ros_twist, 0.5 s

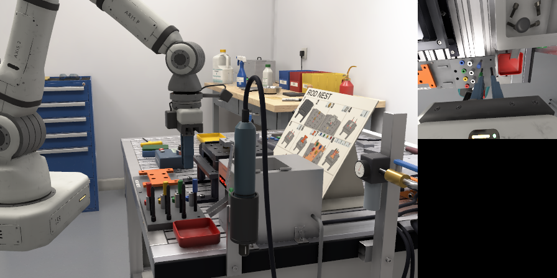R 492 -66 944, 0 1 -100, 34 -94 -1, 16. Camera 627 -976 1190, -9 97 -21, 100 9 -1

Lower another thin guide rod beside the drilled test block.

twist: {linear: {x: -0.011, y: -0.025, z: -0.044}, angular: {x: 0.00, y: 0.00, z: 0.00}}
gripper: {position: 0.016}
